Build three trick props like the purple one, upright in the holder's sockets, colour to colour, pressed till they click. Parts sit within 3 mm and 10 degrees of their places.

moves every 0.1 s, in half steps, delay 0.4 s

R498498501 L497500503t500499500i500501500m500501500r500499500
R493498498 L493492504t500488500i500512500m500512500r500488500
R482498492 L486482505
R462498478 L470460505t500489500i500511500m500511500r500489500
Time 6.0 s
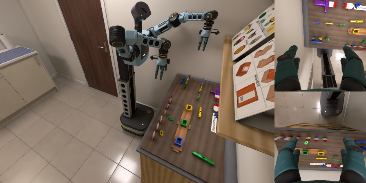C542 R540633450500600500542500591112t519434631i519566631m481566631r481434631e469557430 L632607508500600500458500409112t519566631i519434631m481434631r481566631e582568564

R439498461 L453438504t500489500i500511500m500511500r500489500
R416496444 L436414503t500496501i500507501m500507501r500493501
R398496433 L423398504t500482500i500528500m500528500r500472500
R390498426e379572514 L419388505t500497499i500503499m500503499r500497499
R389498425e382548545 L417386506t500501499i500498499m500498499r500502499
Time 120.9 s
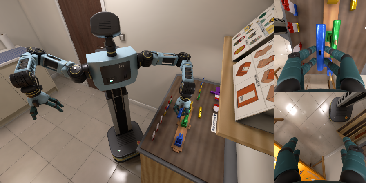C542 R371631360500600500593500537112t519434631i519566631m481566631r481434631e340582429 L566671380500600501588501452015t519516630i519484631m481484630r481516630e580615452

L469510410
L478512439
L492510470
hold
hold
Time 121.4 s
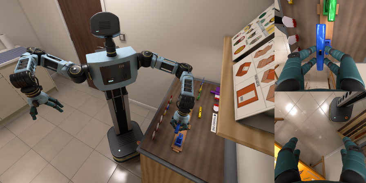C542 R371631360500600500593500537112t519434631i519566631m481566631r481434631e340582430 L556671353500600502588501452015t519516630i519485630m481484630r481516630e572619425

hold
hold
L498500501498500501500
hold
hold
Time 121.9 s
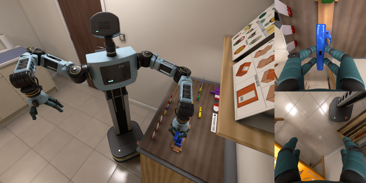C542 R371631360500600500593500537112t519434631i519566631m481566631r481434631e340582430 L554672347500600501588500452015t519516630i519485630m481484630r481516630e570619422

L503498503
L508498503
L513498502
L515500502
L515500502
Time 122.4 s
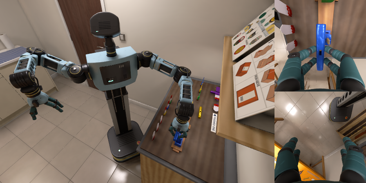C542 R371631360500600500593500537112t519434631i519566631m481566631r481434631e340582430 L554673347500600500588500452015t519516630i519485630m481484630r481516630e570619422

L515500502
L514500504
L514500504500498500500
L514500504
L514500504
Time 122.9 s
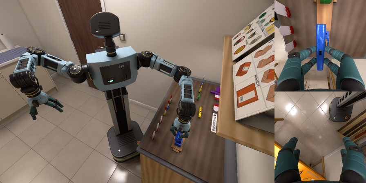C542 R371631360500600500593500537112t519434631i519566631m481566631r481434631e340582430 L556673347500600500588500452015t519516630i519485630m481484630r481516630e570619423

L514502504
L513504502
L510508502
L507510502
L503512503497500500500
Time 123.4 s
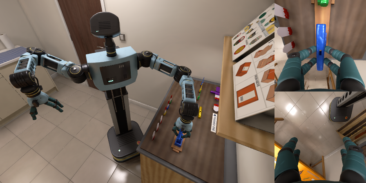C542 R371631360500600500593500537112t519434631i519566631m481566631r481434631e340582430 L559673347500600500588500453015t519516630i519485630m481484630r481516630e570619423

L500512503
L500512503
L500512503
L500512503
L500512503
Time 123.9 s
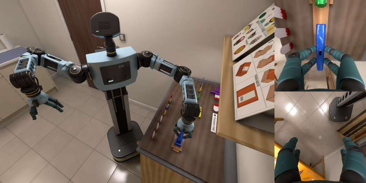C542 R371631360500600500593500537112t519434631i519566631m481566631r481434631e340582430 L561675347500600500588500453015t519516630i519485630m481484630r481516630e571620424

L500512503
L501512502
L501512502
L501512502
L500512503
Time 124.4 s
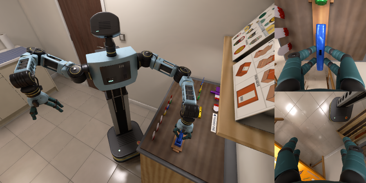C542 R371631360500600500593500537112t519434631i519566631m481566631r481434631e340582430 L561678347500600499588500453015t519516630i519485630m481484630r481516630e570621424

L500512503
L500512503
L500512503
L500512503
L498510501
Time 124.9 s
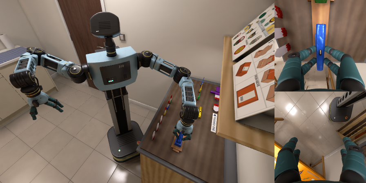C542 R371631360500600500593500537112t519434631i519566631m481566631r481434631e340582430 L561680347500600499588500453015t519516630i519485630m481484630r481516630e570622424

L498508501
hold
hold
L500500503t500493498i500513494m500514494r500487495
L501496502t500498499i500505498m500505498r500496498
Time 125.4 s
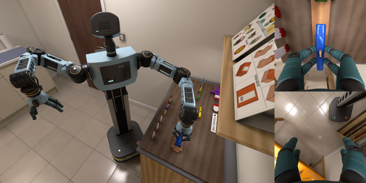C542 R371631360500600500593500537112t519434631i519566631m481566631r481434631e340582430 L561683347500600499588500453015t519516630i519485630m481484630r481516630e570623424

L501484502t500501500i500499500m500499500r500501500
L501470502t500503500i500497500m500497500r500503500
L500446503t500505500i500495500m500495500r500504500
L500430506t500515500i500484500m500484500r500515500
L502428520t500513500m500486500
L504438541t500509500i500489500m500490500r500510500
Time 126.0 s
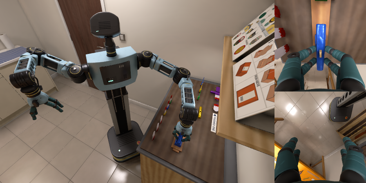C542 R371631360500600500593500537112t519434631i519566631m481566631r481434631e340582430 L561682347500600499588500453018t519518630i519483630m481483631r481518630e570622424

L508454576503498500500m500496500r500504500
L513466606t500500501
L520480632r500501501
L528492643
L541502643501498502500
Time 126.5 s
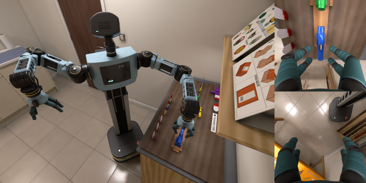C542 R371631360500600500593500537112t519434631i519566631m481566631r481434631e340582430 L561669351500600499588500453047t519532630i519469631m481469631r481531630e574618429

L558508635
L580512618
L601514603503498500500
L616518587
L624520577
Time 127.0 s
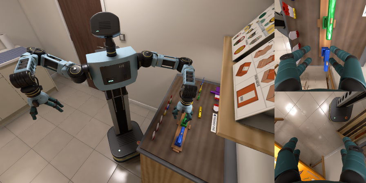C542 R371631360500600500593500537112t519434631i519566631m481566631r481434631e340582430 L567666377500600499589499454048t519532631i519468631m481468631r481532631e580613456

L629524570502498499500
L629528565
L626540562
L622554557500498500500
L610576552
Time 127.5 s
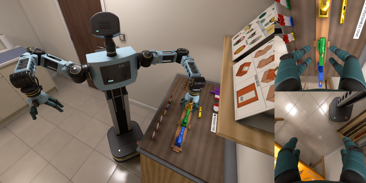C542 R371631360500600500593500537112t519434631i519566631m481566631r481434631e340582429 L589670396499600500589500455048t519532631i519468631m481468631r481532631e579607473

L595594544500498497500
L569608533
L545608521
L523592511500498497500
L510568505
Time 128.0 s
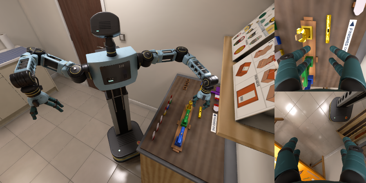C542 R371631360500600500593500537112t519434631i519566631m481566631r481434631e340582429 L614681408498600500590502456048t519532631i519468631m481468631r481532631e579609473

L501538502
hold
L497504500
hold
hold
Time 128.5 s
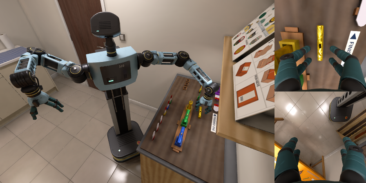C542 R371631360500600500593500537112t519434631i519566631m481566631r481434631e340582429 L623700412499600500590501457048t519532631i519468631m481468631r481532631e579615467

hold
hold
hold
hold
hold
L497514500t500488500i500511501m500512501r500488500
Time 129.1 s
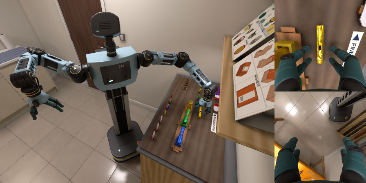C542 R371631360500600500593500537112t519434631i519566631m481566631r481434631e340582429 L622701412500600500590500457048t519532631i519468631m481468631r481532631e579615467

L494530500
L494538500t500487500i500512500m500512500r500487500e501508483
L497536503t500494500i500512500m500508500r500489500
L498522501t500494500i500506500m500506500r500494500
Li500505500m500505500r500495500
Lt500496498i500504498m500505498r500495498
Lt500492497i500512495m500512495r500487495
Lt500488494i500519491m500519491r500481491
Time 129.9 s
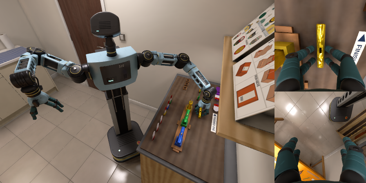C542 R371631360500600500593500537112t519434631i519566631m481566631r481434631e340581429 L622707412500600500590500457020t519518631i519482631m481481631r481518632e579617464

L500498500t500488495r500481491
L500484500i500518492
L498466501m500518492r500482492
L496436501500502500500
L492410499500504500500
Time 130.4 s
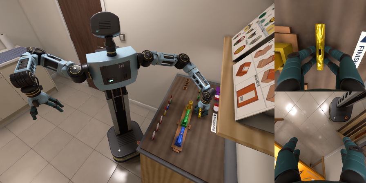C542 R371631360500600500593500537112t519434631i519566631m481566631r481434631e340581429 L622708412500600500590500457015t519515630i519484631m481484631r481515631e579617464

L479390494
L461382492500506500500
L437382489500506500500
L421390492500506500500
L419408508501504502500
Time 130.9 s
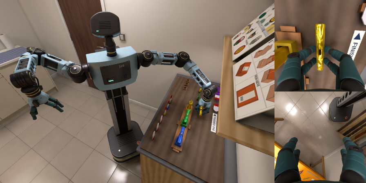C542 R371631360500600500593500537112t519434631i519566631m481566631r481434631e340581429 L621697411500600500590500456015t519515630i519484630m481484631r481515631e579612469

L429430522501504502500
L449462529
L467486526500502503500
hold
L494502508
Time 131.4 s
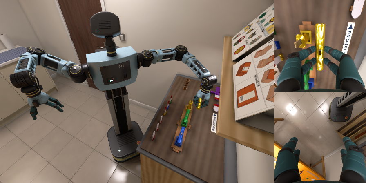C542 R371631360500600500593500537112t519434631i519566631m481566631r481434631e340581429 L608675410501600500588499453015t519515630i519484630m481484631r481515631e577604480

hold
hold
hold
hold
L495500504
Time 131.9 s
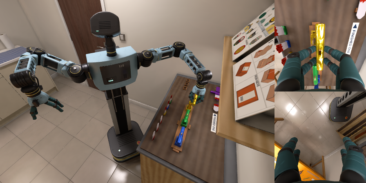C542 R371631360500600500593500537112t519434631i519566631m481566631r481434631e340581429 L603672414500600500588500452015t519515630i519484630m481484631r481515631e575602484

L494500508
L494500511
L493500514
L493500514
L491500514
L492500512
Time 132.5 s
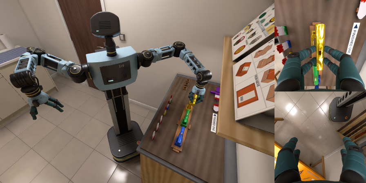C542 R371631360500600500593500537112t519434631i519566631m481566631r481434631e340581429 L602672415500600500588500452015t519515630i519484630m481484631r481515631e575601485

L492500512
L492502512
L492504512
L494506511
L495506510
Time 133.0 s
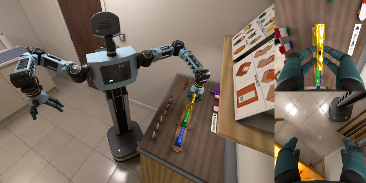C542 R371631360500600500593500537112t519434631i519566631m481566631r481434631e340581429 L601673418500600500588500452015t519515630i519484630m481484631r481515631e574600487

L497508505
L498510504
L498512501
L498512501
L498512501
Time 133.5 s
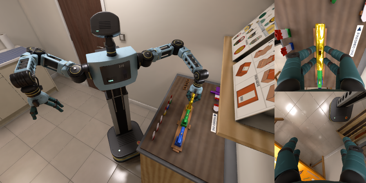C542 R371631360500600500593500537112t519434631i519566631m481566631r481434631e340581429 L600674420500600500588500452015t519515630i519484630m481484631r481515631e573599488

L498512501
L500512500
L500512500
L500512500502500499500
L498512501
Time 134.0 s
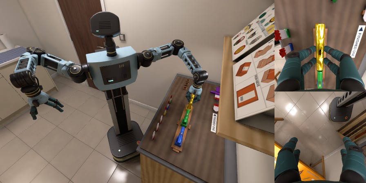C542 R371631360500600500593500537112t519434631i519566631m481566631r481434631e340581429 L600677420500600500588500452015t519515630i519484630m481484631r481515631e573600488

L498512501
L498512501500500500500
L498512501
L498512501
L498512501
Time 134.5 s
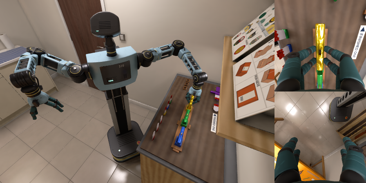C542 R371631360500600500593500537112t519434631i519566631m481566631r481434631e340581429 L600679420500600501588500452015t519515630i519484630m481484631r481515631e574600487

L498512501
L498512501
L498510501
hold
L500502500
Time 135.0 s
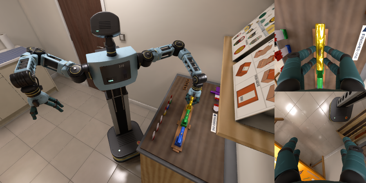C542 R371631360500600500593500537112t519434631i519566631m481566631r481434631e340581429 L600682420500600501588500452015t519515630i519484630m481484631r481515631e574601486

L500502500
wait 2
L500500500t500495498i500509496m500510496r500491496
L500496500t500500501i500499500m500499500r500500501
L498490501t500502500i500498500m500498500r500502500
L498480501t500504500i500496500m500496500r500504500
L498464501t500510499i500490500m500490500r500511499
L498450501t500511500i500490500m500490500r500511500e493500514
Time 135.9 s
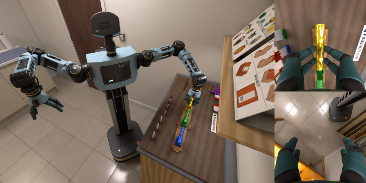C542 R371631360500600500593500537112t519434631i519566631m481566631r481434631e340581429 L600683420500600501588500452016t519515630i519483630m481484631r481516631e574601486

L498448501t500508500i500493500m500493500r500508500
L500458500
L498476501
hold
L500496500
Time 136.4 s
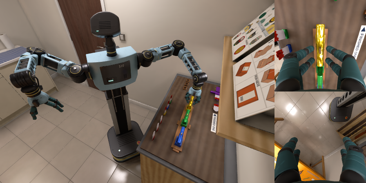C542 R371631360500600500593500537112t519434631i519566631m481566631r481434631e340582429 L600677420500600500588500452036t519526630i519474631m481474631r481526631e573600488

hold
hold
hold
R498496501 L498494501
R498484501e500482500 L498482501e500482500
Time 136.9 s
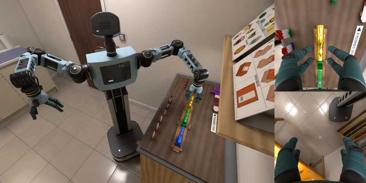C542 R371631360500600500593500537112t519434631i519566631m481566631r481434631e340582429 L600673420500600501588500452040t519528631i519472631m481472631r481528631e573600489

R498464501e500464500 L498464501e500464500
R498446501e500448500 L498446501e500448500
R498436501e500442500 L498436501e498442501
R498434501e502442499 L498432501e498442501
R500440500e502444499 L498438501e500444500
R498448501e500450500 L498446501e500448500
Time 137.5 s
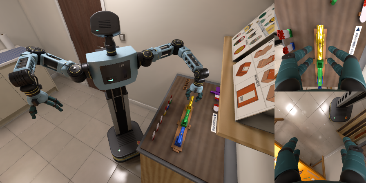C542 R371628360500600500593500537112t519434631i519566631m481566631r481434631e340577429 L600669420500600501588500452040t519528631i519472631m481472631r481528631e573596489

R498460501e500450500 L498460501e502452499
Re498464501 Le500466497
hold
hold
hold
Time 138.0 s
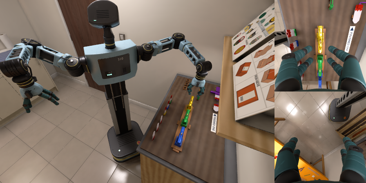C542 R371615360500600500593500537112t519434631i519566631m481566631r481434631e340566429 L600657420500600501588500452040t519528631i519472631m481472631r481528631e572584489

Lm500501500r500499500
L490504501t500498500i500503500m500504500r500497500
L479512503t500494499i500510498m500510498r500490498
L457526506t500498500i500503500m500503500r500497500
L439540509t500493499i500510498m500510498r500490498
L418554513t500501501i500497501m500497501r500503501
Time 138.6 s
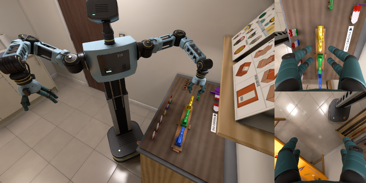C542 R371613360500600500593500537112t519434631i519566631m481566631r481434631e340563430 L600655420500600501588500452040t519528631i519472631m481472631r481527631e573582489

L405564520i500497501
L397568522
L395570523
L395572523
L397572522m500499500
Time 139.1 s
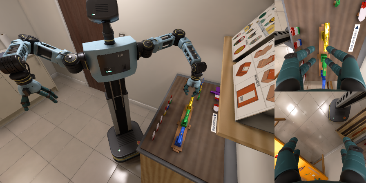C542 R371613360500600500593500537112t519434631i519566631m481566631r481434631e340563430 L589662421501600501588500452028t519523630i519479630m481480630r481521630e571581491

L404568518
L417560515498500501500
L440548510
L461534507
R500498500 L480520504
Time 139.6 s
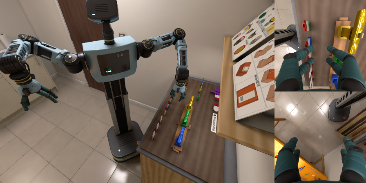C542 R371613360500600500593500537112t519434631i519566631m481566631r481434631e340563430 L568678426501600501588500452033t519525631i519475631m481476631r481525631e573581489

hold
hold
hold
hold
hold
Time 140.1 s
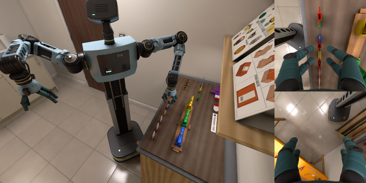C542 R371613360500600500593500537112t519434631i519566631m481566631r481434631e340563429 L557686427500600500588500452033t519525631i519475631m481475631r481525631e574584485

L501500502
hold
L503500500
L501500502
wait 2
L498522501t500495500i500505500m500505500r500495500
L497546500
L496570498t500495500m500505500r500495500
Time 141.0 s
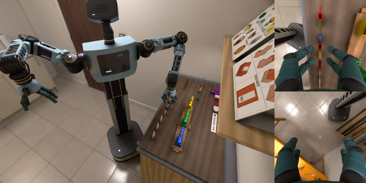C542 R371613360500600500593500537112t519434631i519566631m481566631r481434631e340563429 L558686428500600500588500452033t519525631i519475631m481475631r481525631e574584485

L499578498t500495500i500505500m500505500r500495500
L500572500t500495500i500505500m500505500r500495500
L500558500t500495500m500505500r500495500
L497534503t500495500i500505500m500505500r500495500
L498516501t500495500i500505500m500505500r500495500
Lt500495500m500505500r500495500
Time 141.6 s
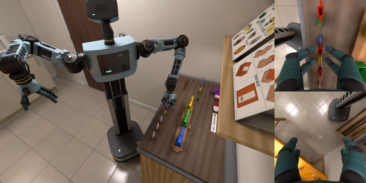C542 R371613360500600500593500537112t519434631i519566631m481566631r481434631e340563429 L557698427500600500588500452021t519518631i519481631m481481631r481519631e577591479

Lt500495500i500505500m500505500r500495500
Lt500495500i500505500m500505500r500495500
Lt500495500m500505500r500495500
Lt500496500i500505500m500505500r500495500
L498496501t500494497i500509496m500509496r500491496
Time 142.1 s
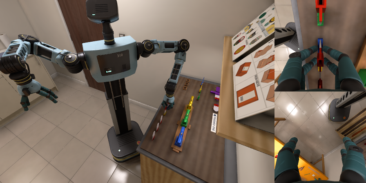C542 R371613360500600500593500537112t519434631i519566631m481566631r481434631e340563429 L557704427500600500588500452007t519511631i519487631m481488631r481512631e577594477

L498486501t500482488i500528482m500527482r500473482
L498474501t500471478i500541464m500540464r500460464
L500452500t500469476i500544459m500542459r500458459
L500430500
L502402493
